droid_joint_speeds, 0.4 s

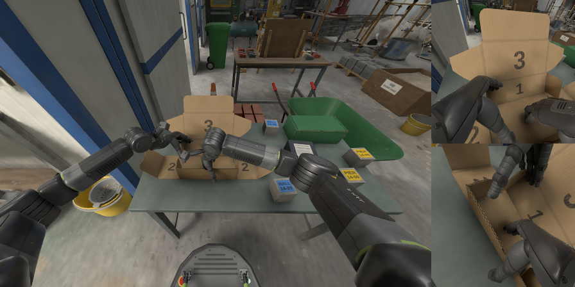R joints 65 13 -77 89 52 -86 47, 433 25 39, -35 -17 -92, 84 38 -39, 96, tips 16 -8 123, 21 106 124, 4 104 125, -12 107 122, -29 105 102. L joints 49 47 -54 101 63 -47 58, 522 125 106, -7 -64 -77, -100 1 9, 96, tips 13 29 115, 21 -104 125, 4 -106 125, -11 -109 120, -29 -105 102. Torso joints 289. Base. Head 0 45. Camera 91 0 600, 68 0 -73, 0 -100 0

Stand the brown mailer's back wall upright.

[0.00, 0.00, 0.00, 0.00, 0.00, 0.00, 0.00, 0.00, 0.000, 0.000, 0.000, 0.000, 0.000, 0.000, 0.000, 0.000, 0.000, 0.000, 0.000, 0.000, 0.000, 0.000, 0.000, -0.19, 0.17, 0.04, 0.35, -0.21, 0.06, 0.24, 0.00, 0.000, 0.000, 0.000, 0.000, 0.000, 0.000, 0.000, 0.000, 0.000, 0.002, 0.001, 0.002, 0.000, 0.000, 0.000, 0.000, 0.000, 0.000, 0.000, 0.00, 0.00]
